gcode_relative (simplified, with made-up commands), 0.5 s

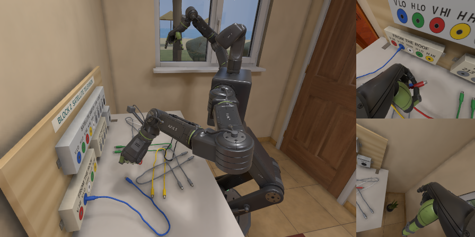R 430 -272 457, 0 0 -100, 100 0 0, 72, tips 15 -12 123, 15 105 124, 6 44 75, -10 40 66, -21 39 60. L 353 437 99, 44 -34 -83, -19 -94 29, 1, tips 18 -35 106, 18 -57 108, 6 -45 62, -10 -43 56, -22 -42 51. Base. Camera -17 920 574, 28 -85 -45, -94 -33 3

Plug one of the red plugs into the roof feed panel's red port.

T1 G91 G1 X-0.3 Y0.1 Z0.1
T2 G91 G1 X-41.4 Y110.4 Z0.6 A-3.2 B0.5 C24.8 S0.0
